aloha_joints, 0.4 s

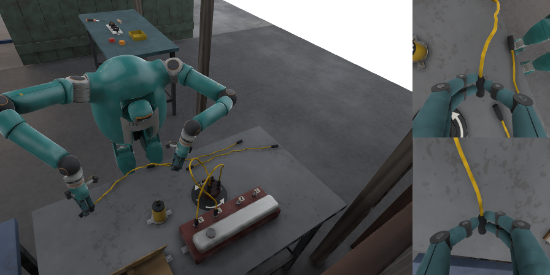R joints 109 83 -119 111 -89 54 -156, 446 -362 74, 12 -5 -99, 92 38 10, 8, tips 0 -12 143, 12 12 145, -12 14 145. L joints 76 50 -63 107 -88 74 -133, 415 48 90, -8 -36 -93, -93 37 -6, 9, tips 0 12 143, 12 -13 145, -12 -13 145. Torso joints 474. Base. Camera 1148 -280 1006, -61 42 -67, 51 86 6
[1.326, 0.879, -1.096, 1.870, -1.543, 1.294, -2.327, 0.07, 0.000, 0.012, 0.143, 0.012, -0.013, 0.145, -0.012, -0.013, 0.145, 1.903, 1.457, -2.076, 1.930, -1.548, 0.947, -2.731, 0.06, 0.000, -0.012, 0.143, 0.012, 0.012, 0.145, -0.012, 0.014, 0.145, 0.474, 0.000, 0.000, 0.000]

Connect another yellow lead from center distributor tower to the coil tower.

[1.166, 0.984, -0.929, 1.833, -1.332, 1.143, -2.448, 0.00, 0.000, -0.003, 0.137, 0.012, 0.000, 0.140, -0.012, 0.000, 0.140, 1.730, 1.430, -1.841, 1.635, -1.015, 0.995, -3.008, 0.00, 0.000, 0.003, 0.136, 0.012, -0.001, 0.140, -0.012, 0.001, 0.140, 0.474, 0.000, 0.000, 0.000]
